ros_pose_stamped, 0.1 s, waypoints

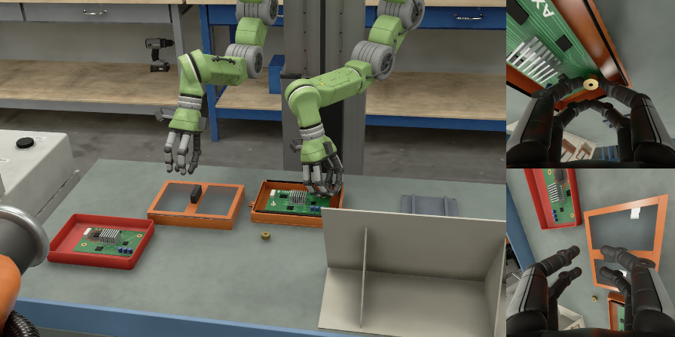R 535 -289 137, 46 -10 -88, -88 10 -47, 29, tips 19 -23 147, 18 22 146, -18 22 146, -18 -22 146. L 452 74 46, 19 28 -94, -82 57 0, 16, tips 19 16 146, 18 -16 147, -18 -6 143, -18 6 143. Base. Camera 1821 212 917, -84 -20 -50, -21 98 -5
right_pose: {position: {x: 0.5350, y: -0.2887, z: 0.1370}, orientation: {x: -0.643, y: 0.727, z: -0.194, w: 0.143}}
right_gripper: {position: 0.0287}
right_thumb: {thumb_x: 0.0186, thumb_y: -0.0226, thumb_z: 0.1468}
right_index: {index_x: 0.0184, index_y: 0.0221, index_z: 0.1463}
right_middle: {middle_x: -0.0184, middle_y: 0.0220, middle_z: 0.1464}
right_ring: {ring_x: -0.0184, ring_y: -0.0222, ring_z: 0.1464}
left_pose: {position: {x: 0.4519, y: 0.0741, z: 0.0461}, orientation: {x: -0.457, y: 0.873, z: 0.080, w: 0.151}}
left_gripper: {position: 0.0163}
left_thumb: {thumb_x: 0.0189, thumb_y: 0.0160, thumb_z: 0.1462}
left_index: {index_x: 0.0184, index_y: -0.0162, index_z: 0.1465}
left_middle: {middle_x: -0.0184, middle_y: -0.0064, middle_z: 0.1434}
left_ring: {ring_x: -0.0184, ring_y: 0.0063, ring_z: 0.1433}
base: {forward: 0.0000, left: 0.0000, turn_left: 0.000}

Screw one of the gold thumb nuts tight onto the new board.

right_pose: {position: {x: 0.5353, y: -0.2887, z: 0.1368}, orientation: {x: -0.643, y: 0.727, z: -0.192, w: 0.145}}
right_gripper: {position: 0.0280}
right_thumb: {thumb_x: 0.0185, thumb_y: -0.0221, thumb_z: 0.1469}
right_index: {index_x: 0.0184, index_y: 0.0221, index_z: 0.1465}
right_middle: {middle_x: -0.0184, middle_y: 0.0223, middle_z: 0.1465}
right_ring: {ring_x: -0.0184, ring_y: -0.0225, ring_z: 0.1465}
left_pose: {position: {x: 0.4566, y: 0.0702, z: 0.0456}, orientation: {x: -0.249, y: 0.953, z: 0.042, w: 0.167}}
left_gripper: {position: 0.0013}
left_thumb: {thumb_x: 0.0189, thumb_y: 0.0042, thumb_z: 0.1412}
left_index: {index_x: 0.0174, index_y: 0.0008, index_z: 0.1394}
left_middle: {middle_x: -0.0184, middle_y: 0.0015, middle_z: 0.1395}
left_ring: {ring_x: -0.0184, ring_y: -0.0016, ring_z: 0.1394}
base: {forward: -0.0004, left: 0.0000, turn_left: 0.000}
